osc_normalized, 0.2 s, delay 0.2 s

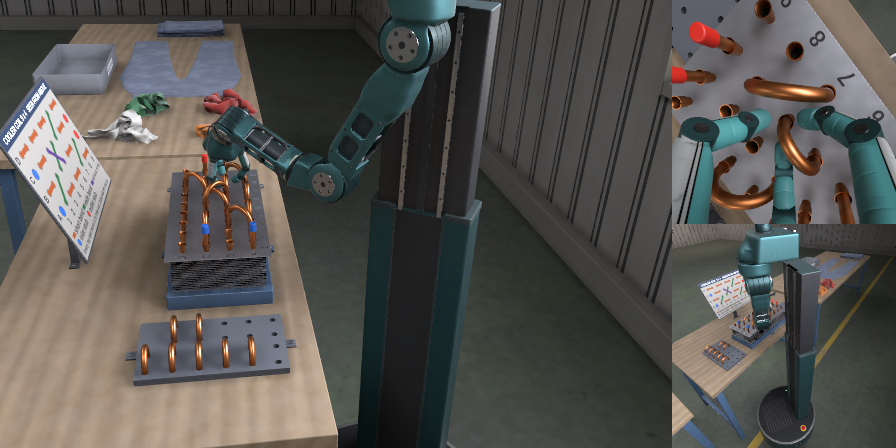R -77 -508 165, -32 -20 -93, 54 76 -35, 28, tips 0 -23 152, 19 11 153, -19 11 152. Base. Camera 1291 360 869, -82 -34 -46, -40 92 3

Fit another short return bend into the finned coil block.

[0.098, 0.022, 0.147, 0.000, 0.000, 0.000, 0.60, 0.000, 0.000, 0.000, 0.000, 0.000, 0.000, 0.000, 0.000, 0.000, 0.000, 0.000, 0.000]
